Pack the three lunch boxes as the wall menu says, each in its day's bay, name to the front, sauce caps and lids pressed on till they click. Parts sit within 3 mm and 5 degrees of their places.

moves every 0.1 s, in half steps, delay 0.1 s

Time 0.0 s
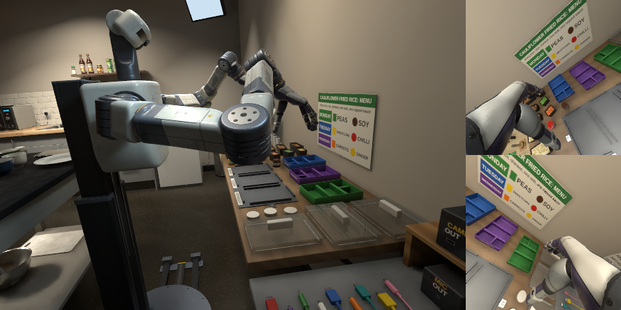C516 R548533446500600500599500511096t515488623i521606624m504606625r487607622l472604602e507521370 L524519537500600500401500489096t515512623i521394624m504394625r487393622l472396602e456514591

hold
Lt500501499i500498499
Lt500508497i500491496m500495498r500498499
Lt499515492i500484491m500490494r500492495l499495497
Lt501520487i500478485m500481487r500485490l499489492
Lt502518486m500481486r500483488l498482484
Lt500510490i500489489l499486487
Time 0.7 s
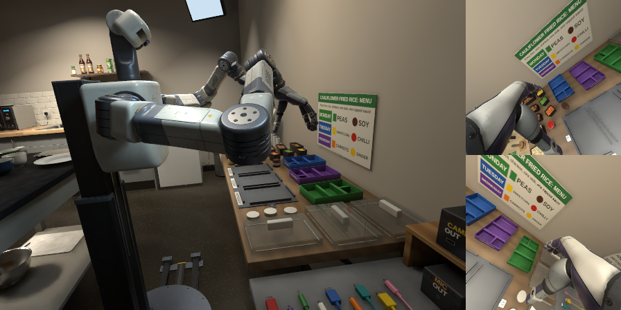C516 R548533446500600500599500511096t515488623i521606624m504606625r487607622l472604602e507521370 L524519537500600500401500489096t515528614i521378615m504380617r487383615l471388597e456514591

Lt499506494m500493494r500492494
Lr500494495l499496495
Lt500499501i500501501m500501501r500498498l500499499
R498500489e494492484 L506504495t500492507i500513510m500512510r500512509l502511511
R494500474e487484466 L515512489t500488510r500512509
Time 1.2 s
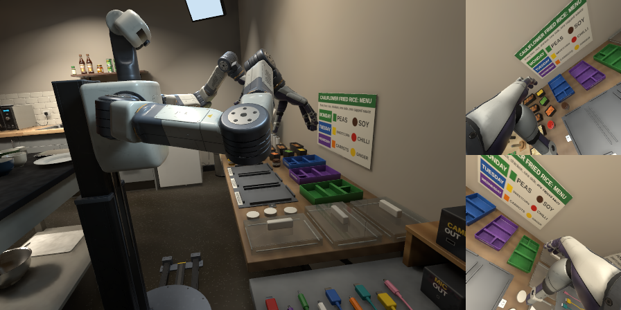C516 R548533446500600500599500511096t515488623i521606624m504606625r487607622l472604602e507521370 L524519537500600500401500489096t515536607i521370607m504370609r487371606l470377586e456514591

R488500448500502500500e474484443 L530526477t500488509i500513510m500513509r500512509l502511510
R482502424 L546536466t500491505i500512508m500513508r500511507l501511508
R479500408500504500500 L556546458t500495503i500512507m500512507r500511507l500510507
R476500398500508500500 L562550453t500497502i500514506m500512505r500511505l500513507
R474500397500508500500 L565552452500498500500t500497502i500514503m500512502r500512502l500509505
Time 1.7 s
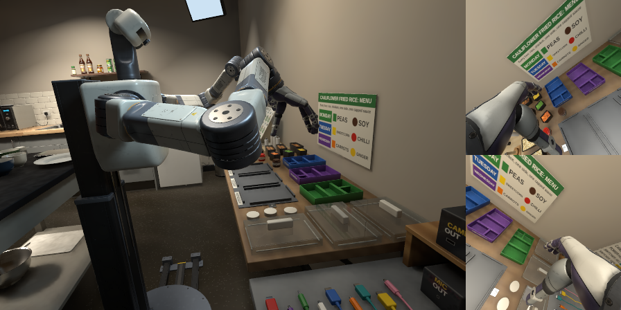C516 R544533431500600500600500510096t515488623i521606624m504606625r487607622l472604602e498518355 L533527530500600500401500489096t515522618i521390622m504390623r487389619l472394601e464517586

R474500397500508500500 L565554452t500494503m500512500r500511500
R474500397499508502500 L565554452t500491504i500506500m500505500r500505500l500501501
R474500397499508502500 L565552452t500488504m500504500r500504500l500501500
R474500397502508501500 L565552452501498498500t500489503
R474500397502508501500 L565552452t500491501r500502500
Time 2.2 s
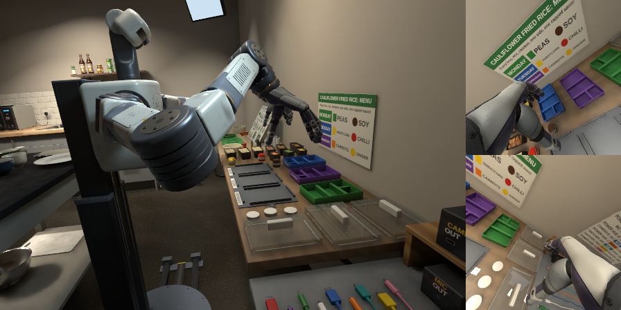C516 R536533404500600500600500502096t515488623i521606624m504606625r487607622l472604602e477517334 L551541517499600500401499488093t515512623i521405625m504403625r487402621l472403606e477523574

R475502395500508500500e398486451 L565554452t500496501i500501500
R475504395498508499500 L563558454498498499500t500493501i500503501m500502500
R476512401500506500500 L562562456t500498500i500500501m500500501
R478520409500504500500 L557564459i500499500m500499500
R481528429500504500500 L552570463m500499500e524520451
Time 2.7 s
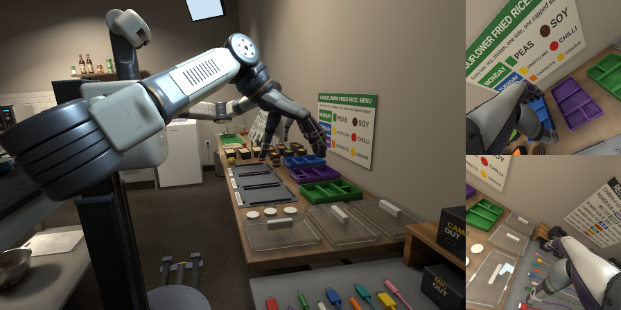C516 R529534377500600500600500495096t515488623i521606624m504606625r487607622l472604602e448511321 L567556505499600500401499486079t515500625i521406626m504406625r487404621l473407608e487529560

R489530456 L546578469501498498500e519522455
R496524481 L537580475
L527580482
L514570490
R499500502 L505548496
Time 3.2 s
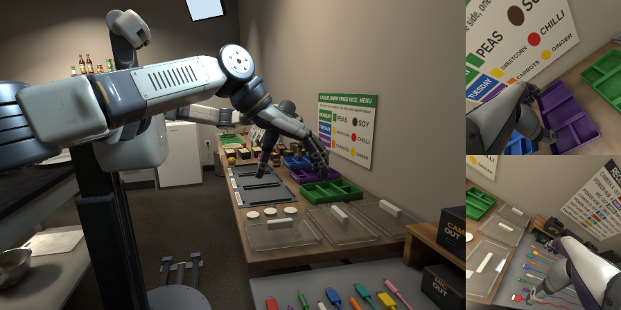C516 R527540366500600500600500494096t515488623i521606624m504606625r487607622l472604602e435505319 L578576497499600501401499486082t515501624i521405625m504405625r487404621l473407608e491536548

L503528499
hold
hold
hold
L499502502
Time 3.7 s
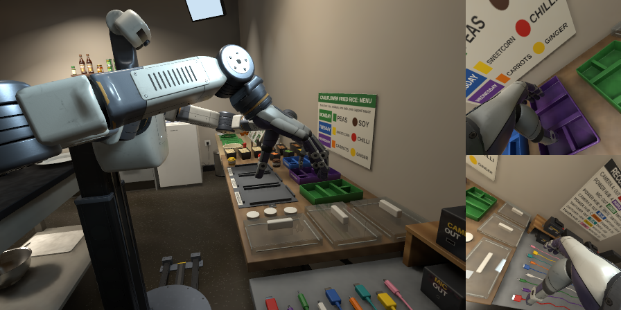C516 R527540366500600500600500494096t515488623i521606624m504606625r487607622l472604602e435505319 L579583496500600500401500486082t515501624i521405625m504405625r487404621l473407608e491539546

L499516502
L499530502
L500538500
L502534501
L500526500
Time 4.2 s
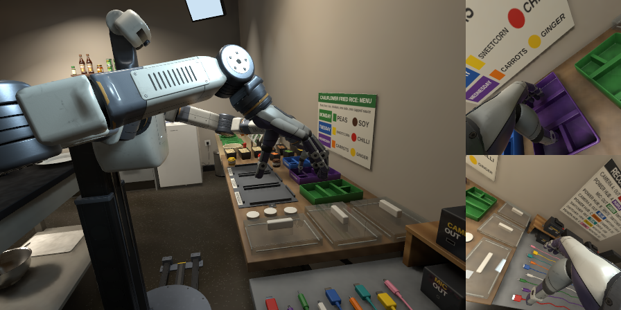C516 R527540366500600500600500494096t515488623i521606624m504606625r487607622l472604602e435505319 L579589496500600500401500486082t515501624i521405625m504405625r487404621l473407608e490542546

L500516500
L500508500
hold
hold
hold
Lt500489500i500512500m500512500r500512500l500506501
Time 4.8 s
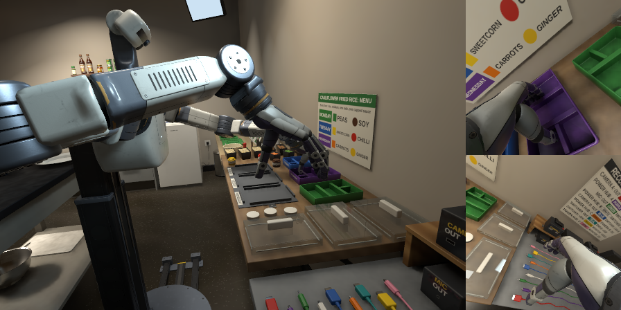C516 R527540366500600500600500494096t515488623i521606624m504606625r487607622l472604602e435505319 L579592496500600500401500486082t515501624i521405625m504405625r487404621l473407608e489543545

Lt500488501i500506501m500503500r500506500l500501501
Lt500496500i500503500m500503500l500504501
Lt500498500i500501500m500501500r500505500l499502500
Lt501481498i500511499m500508499l499502500
Lt502463493i500520498m500512498r500504500l499499499
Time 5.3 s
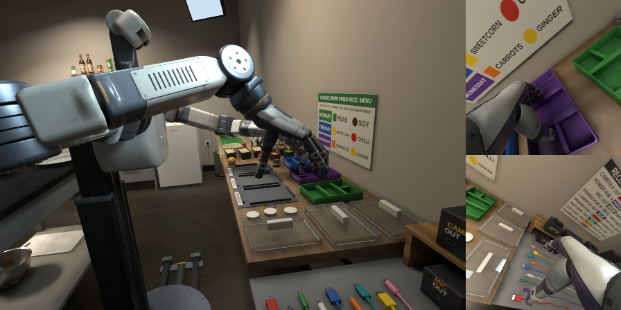C516 R526540366500600500600500494096t515488623i521606624m504606625r487607622l472604602e435505319 L579592496500600500401500486068t515494625i521412626m504411626r487413622l473416611e489543545

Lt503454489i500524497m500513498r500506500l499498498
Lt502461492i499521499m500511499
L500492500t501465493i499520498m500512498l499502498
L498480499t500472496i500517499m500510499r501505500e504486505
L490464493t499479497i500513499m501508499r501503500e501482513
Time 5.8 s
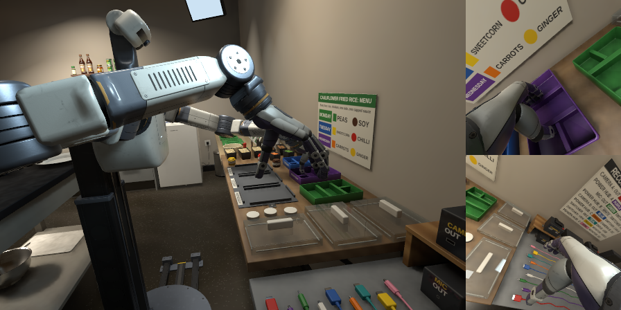C516 R527540366500600500600500494096t515488623i521606624m504606625r487607622l472604602e435505319 L579591496500600500401500486063t517491625i520413625m504413625r487414622l472417609e489543545

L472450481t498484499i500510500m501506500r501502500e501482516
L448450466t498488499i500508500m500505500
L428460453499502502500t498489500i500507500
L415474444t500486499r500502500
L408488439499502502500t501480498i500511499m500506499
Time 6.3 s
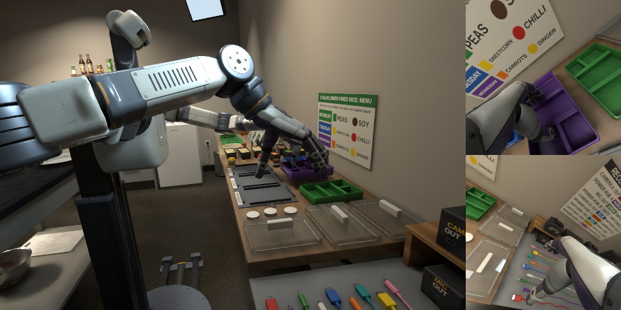C516 R526540366500600500600500494096t515488623i521606624m504606625r487607622l472604602e435505319 L567580488500600500401500486065t514493625i521413625m504414626r488414622l472418609e489540549

L407496441500502500500t502474497i500513499m501507499r500503500e494514498
L406500440i500514499e497512493
L406500440502502501500t501476497i500513499
L405504437501502503500t501477498i500512500m500507499
L410510440499502502500t501478498
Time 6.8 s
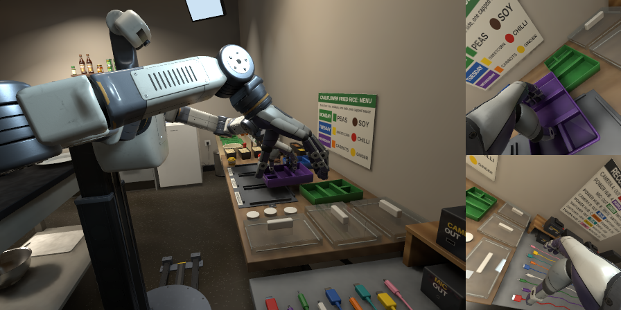C516 R526540366500600500600500494096t515488623i521606624m504606625r487607622l472604602e435505319 L542579473501600500401501488064t515492624i521414625m504414625r488414622l472418609e488544548

L415518444499502502500t501479498i500511500m500506499
L430526454t501480498e500522471
L456530469
L480524486
L493514495
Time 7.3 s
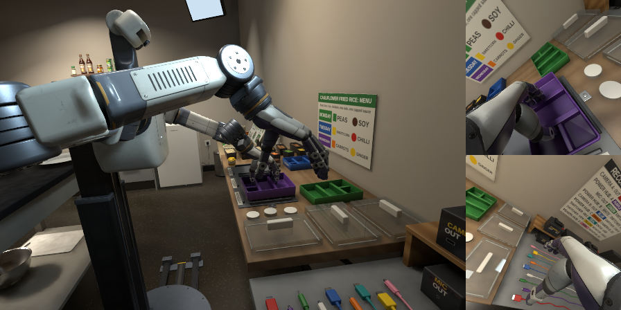C516 R526540366500600500600500494096t515488623i521606624m504606625r487607622l472604602e435505319 L524585462500600500401500488064t515492624i521413625m504414625r488414622l472418609e487551541

L498504499
hold
hold
L500506500498504499500
L500514500498504496500
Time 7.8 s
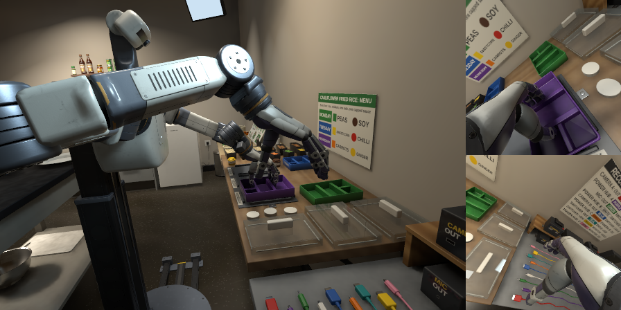C516 R526540366500600500600500494096t515488623i521606624m504606625r487607622l472604602e435505319 L524586461500600499401500489064t515492624i521413625m504414625r488414622l472418609e487552541

L501518503
L500518500498502499500
L500514500t503479498m500507499
L500508500
hold
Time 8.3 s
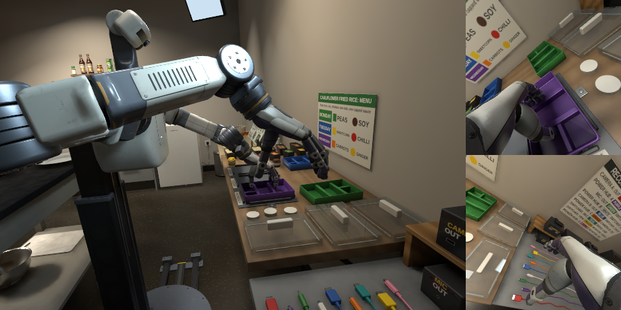C516 R526540366500600500600500494096t515488623i521606624m504606625r487607622l472604602e435505319 L524589462502600498400502491064t515492624i521413625m504414625r488414622l472418609e485553543

hold
Lt501484499i499509500m500505500r500502500
Lt500495500i500503500m500502500r500501500
L500504500t500501500i500499500m500499500r500499500l500499500
L500502500t500503500i500497500m500497500r500497500l500496500
L500492500500500500500t500505500i500495500m500495500r500494500l500494500
L502478501t500509500i500491500m500491500r500491500l501488498
L509464511t500507500i500494500m500494500
L521458529t500504500i500497500l501495499
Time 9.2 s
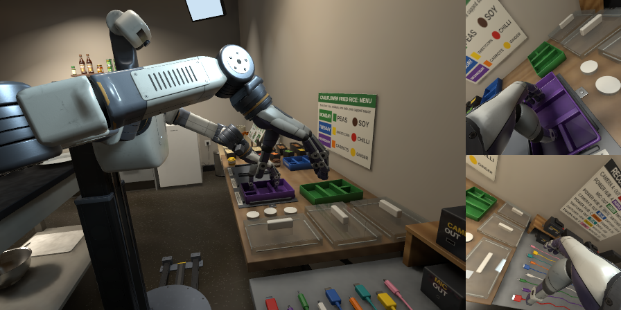C516 R527540366500600500600500494096t515488623i521606624m504606625r487607622l472604602e435505319 L524587462502600498400502491076t515498624i521408625m504408625r488408622l472411608e485553543

L537466555l500498499
L553476575t500499500l499498499e489468555
L560486585502498501500e483468564
L563494588l499497499
L562498586
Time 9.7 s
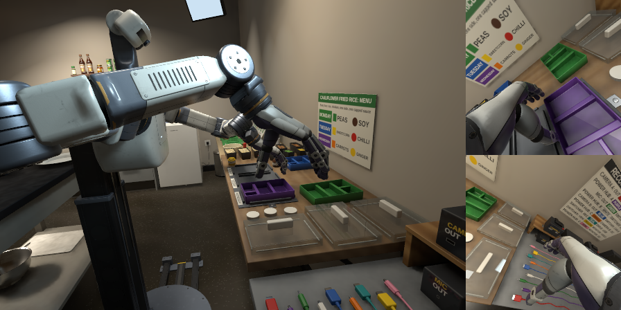C516 R527540366500600500600500494096t515488623i521606624m504606625r487607622l472604602e435505319 L535580477502600498400502491082t515502624i521404625m504405625r488404622l473407608e484546554

L562498586500498500500
L562500586
L562500586502498501500
L562500586e488478528
L562500586
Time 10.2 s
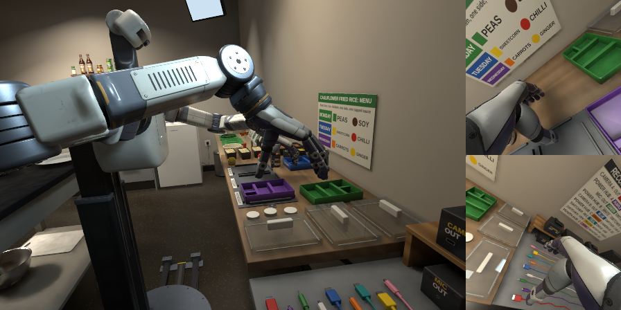C516 R526540366500600500600500494096t515488623i521606624m504606625r487607622l472604602e435505319 L552580499501600499401501490082t515502624i521404625m504405625r488404622l472404606e478542565

L561500588500498500500
L561500588502498501500
L562500586
L560502585
L558506581
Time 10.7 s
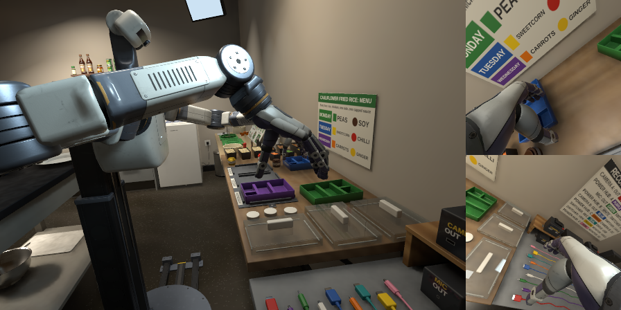C516 R526540366500600500600500494096t515488623i521606624m504606625r487607622l472604602e435505319 L570580525499600500401499489082t515502624i521404625m504405625r488404622l472403606e477537569

L553510575
L540514554
L525516534
L511510515
L504504505
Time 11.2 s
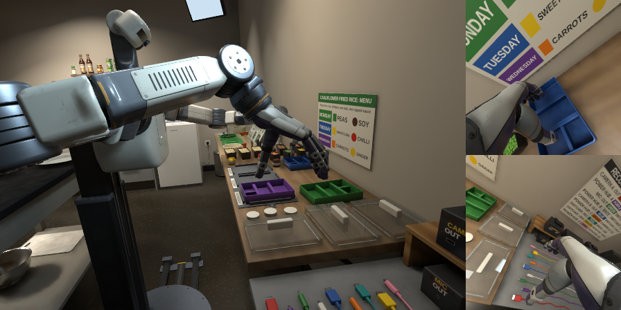C516 R527540366500600500600500494096t515488623i521606624m504606625r487607622l472604602e435505319 L581582539499600500401499489082t515502624i521404625m504405625r488404622l472403606e479536567

hold
hold
L497516501500498500500e499500502
L494530501
L496538502500498500500
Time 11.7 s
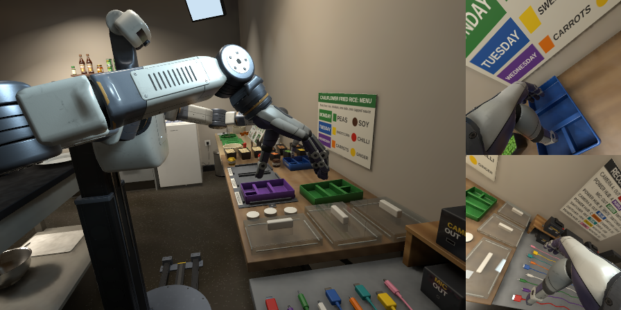C516 R526540366500600500600500494096t515488623i521606624m504606625r487607622l472604602e435505319 L581585540500600500401500488082t515502624i521404625m504405625r488404622l472403606e479536567

L499536502500498500500
L498528499
L498516499
L500508500
hold
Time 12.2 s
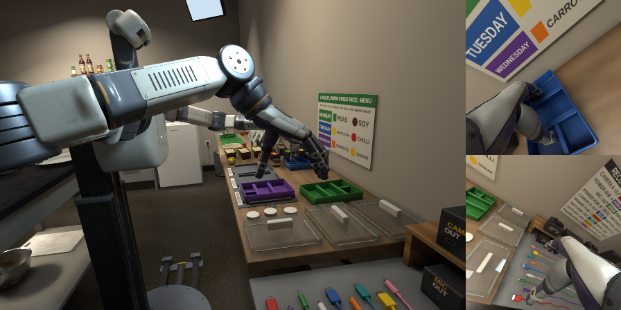C516 R527540366500600500600500494096t515488623i521606624m504606625r487607622l472604602e435505319 L580592540500600500401500487082t515502624i521404625m504405625r488404622l472403606e479539567

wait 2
Lt500489500i500512500m500511500r500511500l500510503
Lt500494501i500503501m500501500r500506500l500505502
Lt501479500i499509501m500505500r500505500l500504502
Lt500497500i500503500m500505500r500504500l500504500
Lt500505499i500506499m500505500r499500500l501505501
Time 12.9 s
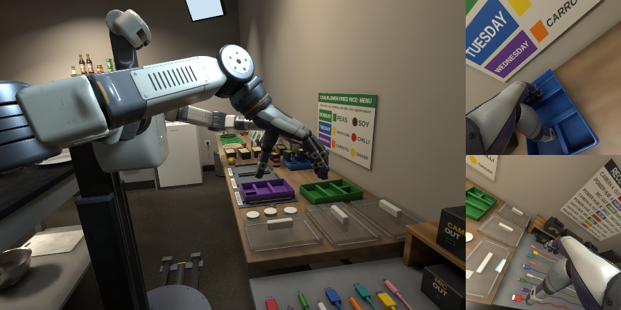C516 R526540366500600500600500494096t515488623i521606624m504606625r487607622l472604602e435505319 L581592540500600500401500487068t515493625i521410626m504409626r488411622l472409609e479540566

Lt500495500i500499500m500501500r500501500l500501500
Lt501472497i500505501m500502500r500503500
Lt503454490i499512500m500509498r501505500l499494498
L500492500t503456489i499520499m500514498r500507500l499497499
L500480500t502458488i500524498m501518497l500498500
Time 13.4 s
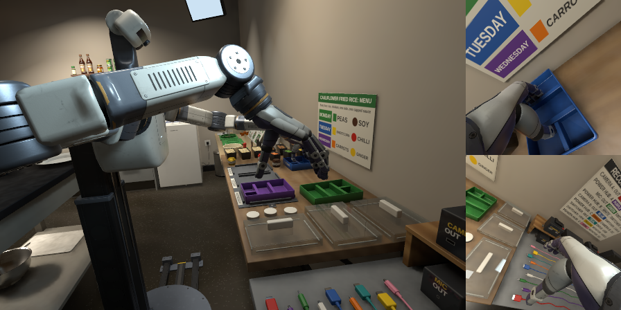C516 R526540366500600500600500494096t515488623i521606624m504606625r487607622l472604602e435505319 L581592540500600500401500487063t517489625i521410626m504410626r487411622l473415610e479540566

L497460498t500463490i500524498m501518497r501507500
L490438490t498468493i500519499m501516498r501506500
L468434476t497474495i500515499m500510498r501504500l500498499
L439452455t497481497i500509500m500508499r500502500e474486533
L416474442t497486498i500506500m500506499e468494536
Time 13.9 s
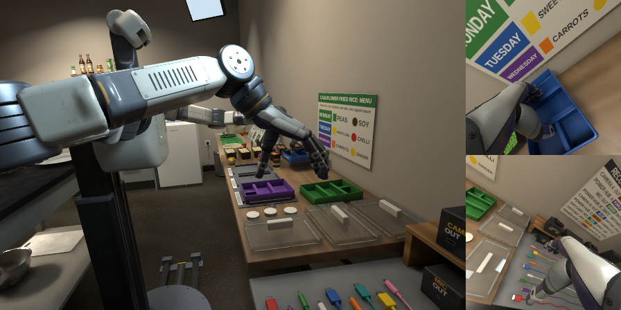C516 R527540366500600500600500494096t515488623i521606624m504606625r487607622l472604602e435505319 L578581538500600500401500487063t517490625i521411626m504412625r487412622l473413610e477536570

L409486435t498490499i500503500m501505500r500501500l499500500
L407494434t499491500r500502500
L409500435499502502500t499487499i500504500m501507499l500501500
L409502435t500479498i500508500m500509499r500503500
L407502434t501472496i500512500m500511499r501504500l500502500e489508505
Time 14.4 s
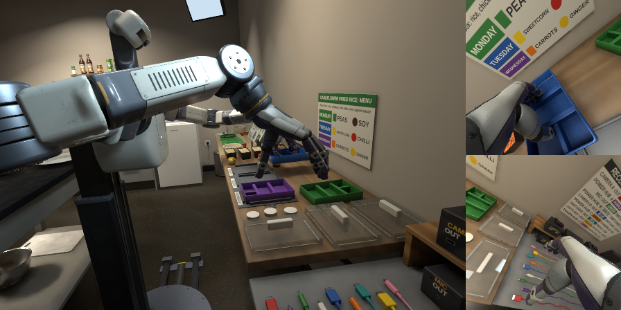C516 R527540366500600500600500494096t515488623i521606624m504606625r487607622l472604602e435505319 L554577522501600500401501487065t515491624i521411626m504412625r487411622l472412609e470537577

L408502432t501471496i500512500e496508499
L407506434m500512499e499514494
L411516436501502503500t501473496r500504500l500501500e502522487
L417528440t501474496m500511498l500501500e504528483
L436536451
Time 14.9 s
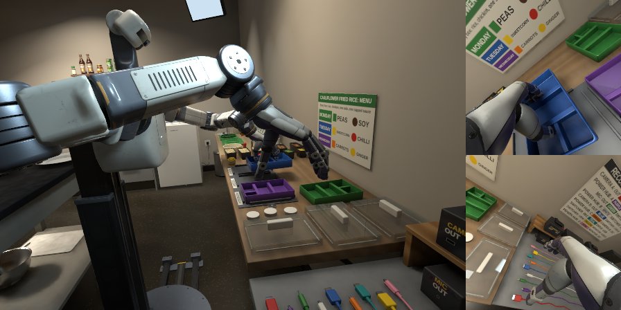C516 R526540366500600500600500494096t515488623i521606624m504606625r487607622l472604602e435505319 L530578505500600500401500488063t515490625i521412626m504412626r488412622l472414609e468541577

L460540470t501476497i500511500l500501500
L482530487i500510500
L493514495t500477497
Lm500510499
L500500500
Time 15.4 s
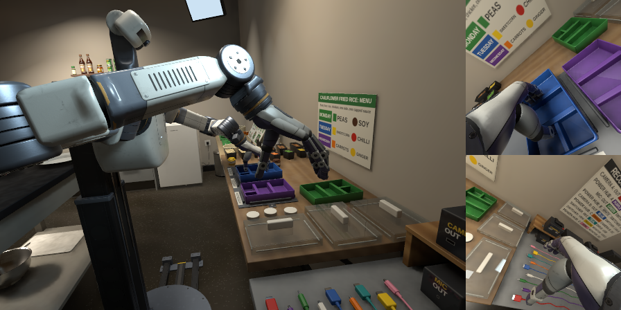C516 R527540366500600500600500494096t515488623i521606624m504606625r487607622l472604602e435505319 L520586498500600500401500488064t516490625i521412626m504412625r487412622l472416609e468546574

hold
L499504502500502500500
L496512502501504498500
L496518502501506498500t500478497m501510499
L497522501
L497520501501502498500
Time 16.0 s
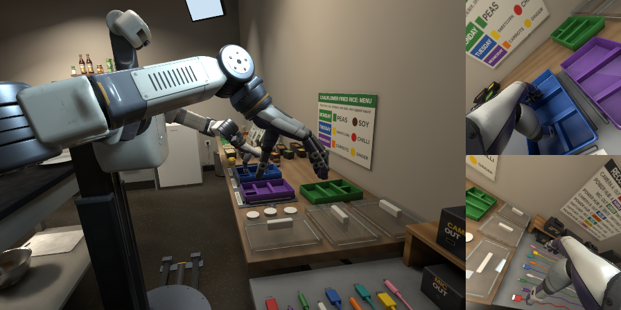C516 R527540366500600500600500494096t515488623i521606624m504606625r487607622l472604602e435505319 L520588498500600501400500491064t516490625i521412626m504412625r487412622l472416609e466547575

L500512500
L500506500
hold
hold
hold
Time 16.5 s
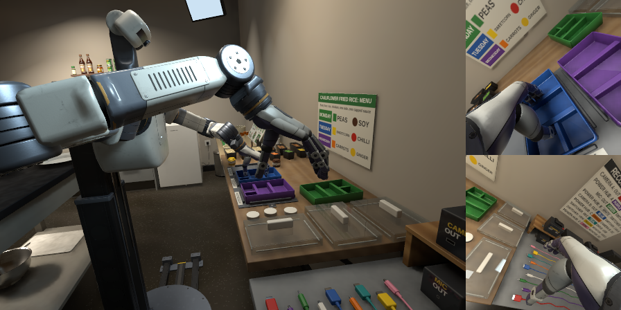C516 R526540366500600500600500494096t515488623i521606624m504606625r487607622l472604602e435505319 L519591498501600501400501492064t516490625i521412626m504412625r487412622l472416609e465548575

Lt500483498i500507500m500508499r500503500
L500498500t500494500i500502500m500503500r500501500
Lt500501500i500499500m500499500r500499500l500499500
L500496500t500503500i500497500m500497500r500496500l500498500
L500488500t500504500i500495500m500495500r500494500l500494500
L500474500t499511500i500491500m500491500r500492500l500491498
L500456500t499509500i500495500m500495500r500496500
L500440500t499506500i500499500m500498500l500494498e517470504
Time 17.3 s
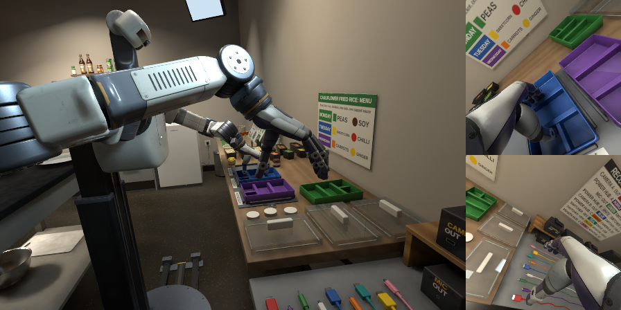C516 R526540366500600500600500494096t515488623i521606624m504606625r487607622l472604602e435505319 L519589499501600501400501492075t516496625i521406626m504406626r487406622l472410609e466547575

L500426500e522460503
L500418500t500499500
L500432500
L500452500
L500474500
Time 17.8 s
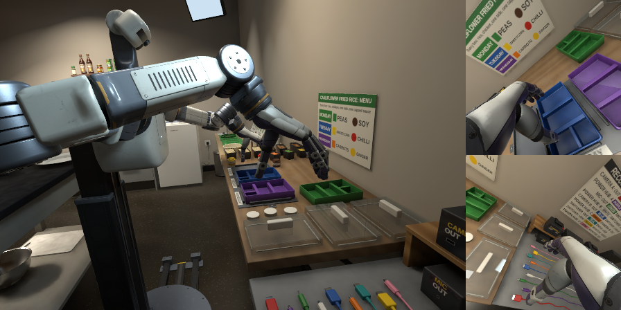C516 R526540366500600500600500494096t515488623i521606624m504606625r487607622l472604602e435505319 L519570499501600501400501492082t515502625i521405626m504404626r487404622l472404606e471539575

hold
hold
hold
B500502497
B500506487
B500513472
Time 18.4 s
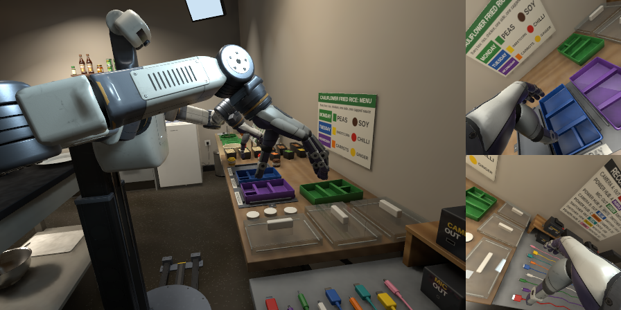C516 R526540366500600500600500493096t515488623i521606624m504606625r487607622l472604602e433505320 L520567498501600501400501493082t515501625i521405626m504404626r487404622l472404606e473538575

B500521457
L499500502 B499527446
B497532436
B496534430
B494536427
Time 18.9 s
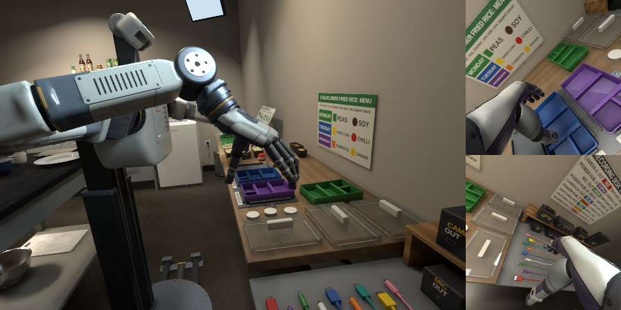C516 R508540359500600500597500477096t515488623i521606624m504606625r487607622l472604602e409505328 L523567491501600501400501509082t515501625i521405626m504404626r487404622l472404606e489538574

B492535427
B491534430
B490529437
B490524446
B491518457
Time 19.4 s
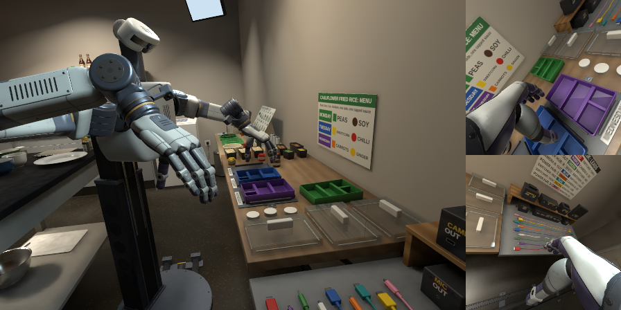C516 R473540354501600500588499452096t515488623i521606624m504606625r487607622l472604602e370505350 L523567478501600501406501534082t515501625i521405626m504404626r487404622l472404606e511538567

B493512470
B497506486
hold
hold
hold
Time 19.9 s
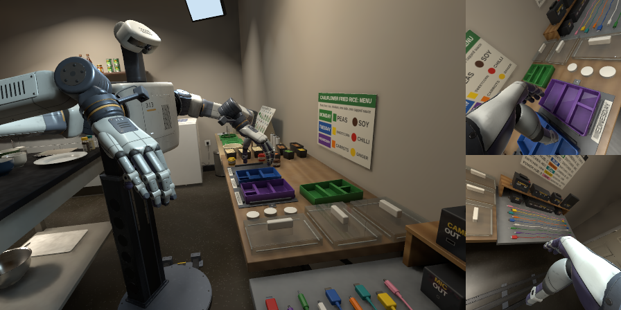C516 R459540355501600500583499444096t515488623i521606624m504606625r487607622l472604602e357505360 L520567473501600501410501543082t515501625i521405626m504404626r487404622l472404606e517538562

hold
hold
hold
hold
hold
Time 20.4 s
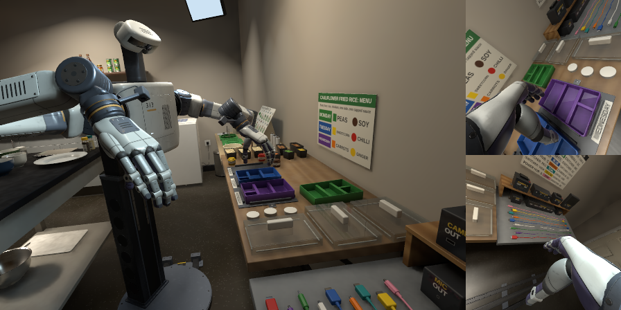C516 R460540354500600500583500445096t515488623i521606624m504606625r487607622l472604602e357505360 L520567473501600501410501543082t515501625i521405626m504404626r487404622l472404606e517538562

hold
hold
Lt500502500i500498500m500499500r500503500
Lt500505500i501494500m501496500r500521496l501512503
Lt500509499i502492499m502492500r501545478l505540498
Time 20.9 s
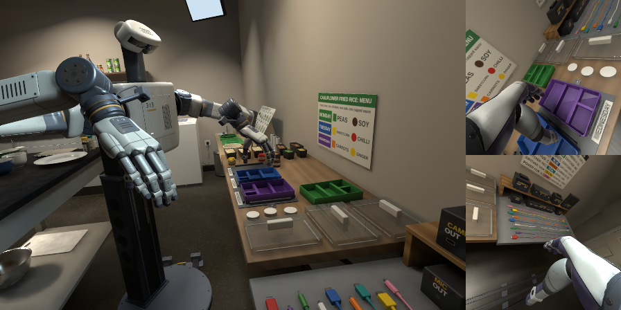C516 R460540354500600500583500444096t515488623i521606624m504606625r487607622l472604602e357505360 L520567473501600501410501543084t515503625i521403626m504404626r487406622l472404607e517538562

Lt500509499i502493499m502491500r502550455l507556475
Li502496499r503533451l505542455
Lr501512470l502518457
Lt500501500r501502490l500500477
Lr500500498l500499492
